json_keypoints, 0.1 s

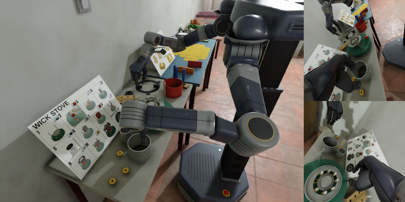R 501 57 234, 2 2 -100, 54 84 3, 9, tips 16 30 124, 15 64 125, 6 43 73, -10 40 65, -21 39 59. L 405 400 203, 0 0 -100, -25 97 0, 39, tips 15 -20 124, 23 -73 126, 6 -74 126, -10 -40 65, -21 -39 60. Base. Camera 265 828 700, 18 -78 -59, -98 -20 -4
{"right": {"points": [499.3, 53.7, 354.3, 493.3, 44.3, 234.0, 509.2, 68.8, 234.8], "thumb": [15.6, 29.7, 124.0], "index": [15.4, 64.4, 125.4], "middle": [6.4, 43.4, 73.4], "ring": [-10.1, 39.9, 65.0], "little": [-21.3, 38.6, 58.9]}, "left": {"points": [404.1, 400.2, 323.4, 397.1, 428.5, 203.4, 412.0, 371.6, 203.5], "thumb": [14.8, -19.7, 124.4], "index": [23.3, -73.3, 125.6], "middle": [6.2, -73.9, 125.6], "ring": [-9.5, -40.1, 65.5], "little": [-21.3, -38.8, 59.7]}, "base": [0.0, 0.0, 0.000]}

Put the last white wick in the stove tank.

{"right": {"points": [541.1, 30.3, 360.6, 535.5, 22.7, 240.1, 554.8, 44.6, 241.3], "thumb": [15.8, 30.2, 124.0], "index": [14.8, 63.3, 125.4], "middle": [6.2, 43.9, 74.3], "ring": [-10.1, 39.9, 65.6], "little": [-20.7, 38.7, 59.7]}, "left": {"points": [404.1, 400.3, 323.6, 397.1, 428.7, 203.5, 412.0, 371.7, 203.6], "thumb": [14.4, -19.2, 124.4], "index": [23.3, -73.0, 125.6], "middle": [6.2, -74.0, 125.7], "ring": [-9.6, -40.2, 65.1], "little": [-21.1, -38.8, 59.7]}}
